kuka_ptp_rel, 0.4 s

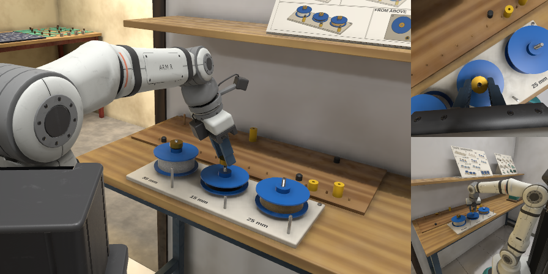R joints 32 -14 112 -15 64 40, 354 -244 80, 15 -36 -92, -92 -38 0, 29. Torso joints 121. Base. Camera -397 -123 438, 92 -9 -38, -9 -100 3

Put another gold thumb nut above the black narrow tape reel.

PTP_REL {A1 -0.02, A2 0.01, A3 0.63, A4 -0.09, A5 -0.60, A6 0.21}
GRIP(19.8)
